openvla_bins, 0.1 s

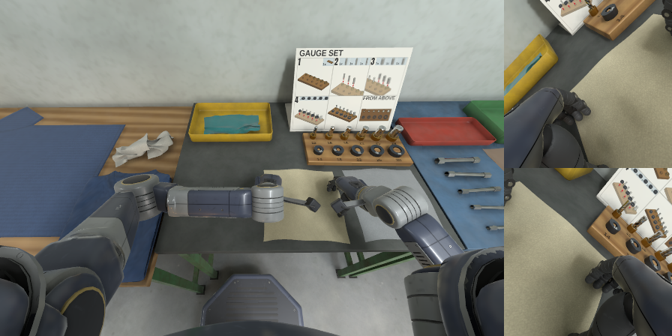R 268 104 621, -1 57 82, -8 -82 57, 73, tips 15 3 124, 21 90 126, 4 90 125, -13 91 121, -27 89 109. L 63 98 626, 0 57 82, -15 81 -57, 72, tips 15 -3 124, 21 -90 125, 4 -90 125, -13 -91 121, -28 -92 108. Base. Head 0 54. Camera 582, 0 -58 -81

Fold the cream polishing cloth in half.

127 129 128 128 128 128 193 128 128 128 128 128 128 128 128 128 128 128 128 128 128 128 128 129 129 128 128 128 192 128 128 128 128 128 128 128 128 128 128 128 128 128 128 128 128 128 128 128 128
